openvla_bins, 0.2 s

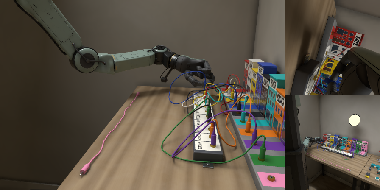R 255 -42 1057, 27 60 -76, 96 -14 24, 0, tips 24 42 128, 25 66 131, 8 54 77, -14 51 68. Base. Camera 330, -1 -96 -28

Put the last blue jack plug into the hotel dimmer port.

127 131 129 121 128 129 0 128 128 128 128 127 128 128 128 127 128 128 128 128 128 128
